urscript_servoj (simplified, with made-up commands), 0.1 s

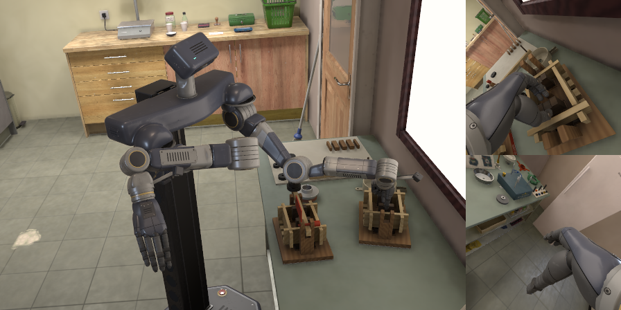R joints -11 106 65 121 -80 -96 -79, 322 -440 1150, 0 0 -100, 85 -53 0, 96, tips 15 -12 123, 21 106 124, 4 106 125, -13 107 122, -28 104 102. L joints 0 63 25 35 -60 -98 97, 601 398 911, 3 3 -100, 43 -91 -1, 25, tips 15 -27 124, 23 -67 125, 6 -67 125, -10 -40 66, -21 -40 59. Torso joints 610. Base. Camera 1069 -1013 1908, -57 67 -48, 79 62 -7
right: servoj([-0.1905, 1.8506, 1.1315, 2.1155, -1.3929, -1.6840, -1.3703])
right: rq_move(0)
right: set_thumb([0.015, -0.012, 0.123])
right: set_index([0.021, 0.106, 0.124])
right: set_middle([0.004, 0.106, 0.125])
right: set_ring([-0.013, 0.107, 0.122])
right: set_little([-0.028, 0.104, 0.102])
left: servoj([0.0028, 1.0942, 0.4447, 0.6052, -1.0509, -1.7119, 1.6992])
left: rq_move(187)
left: set_thumb([0.015, -0.027, 0.124])
left: set_index([0.023, -0.067, 0.125])
left: set_middle([0.006, -0.067, 0.125])
left: set_ring([-0.010, -0.040, 0.066])
left: set_little([-0.021, -0.040, 0.059])
set_torso([0.610])
set_base([0.000, 0.000, 0.0000])

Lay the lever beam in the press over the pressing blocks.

left: servoj([0.0059, 1.1415, 0.4801, 0.6294, -1.0871, -1.7553, 1.6368])
left: set_index([0.023, -0.068, 0.126])
left: set_middle([0.006, -0.066, 0.125])
left: set_ring([-0.010, -0.040, 0.065])
set_base([0.000, 0.000, -0.0001])
